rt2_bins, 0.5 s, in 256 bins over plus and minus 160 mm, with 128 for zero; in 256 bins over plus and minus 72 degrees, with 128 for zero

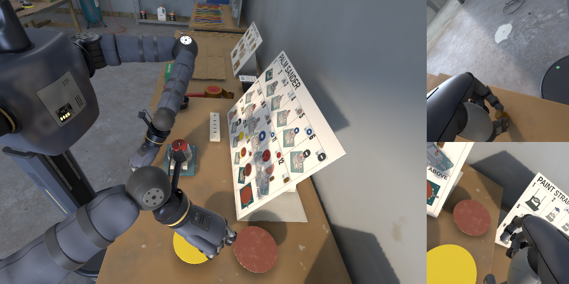R 602 -239 153, 0 0 -100, 100 0 0, 38, tips 15 11 114, 15 84 115, 6 43 74, -10 40 66, -21 39 59. L 318 -12 20, 0 0 -100, 50 86 0, 3, tips 15 -34 124, 16 -60 125, 6 -44 72, -10 -40 64, -21 -39 57. Base. Camera 624 -430 656, -10 70 -70, 98 20 6

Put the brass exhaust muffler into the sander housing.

0 128 128 128 128 128 128 154 128 128 128 128 128 128 128 128 128 128 128 128 128 128 128 156 142 169 128 128 112 255 128 128 128 128 128 128 128 128 124 128 128 124 128 127 125 128 128 128
